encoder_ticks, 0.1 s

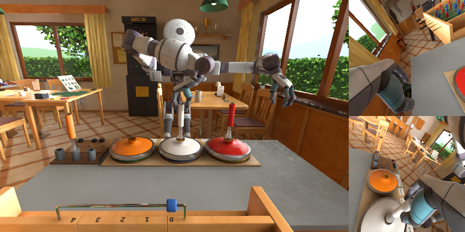R joints 138 11 -113 84 -61 109 12, 684 4 284, 0 1 -100, -58 -81 -1, 36, tips 21 30 153, 30 86 154, 6 87 154. L joints 112 93 -78 116 66 -68 47, 623 572 302, -1 0 -100, -94 -34 1, 50, tips 22 -23 153, 30 -93 154, 6 -93 154. Torso joints 406. Base. Camera 1563 -43 505, -96 1 -29, 1 100 1
3615,2174,761,3007,1350,3289,2186,36,21,30,153,30,86,154,6,87,154,3322,3105,1164,3369,2798,1273,2588,50,22,-23,153,30,-93,154,6,-93,154,406,0,0,2048

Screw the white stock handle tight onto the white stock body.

3639,2182,763,3115,1178,3273,1942,36,21,31,153,30,86,154,6,87,154,3322,3105,1164,3369,2797,1273,2588,50,22,-23,153,30,-94,154,6,-94,154,406,0,0,2048
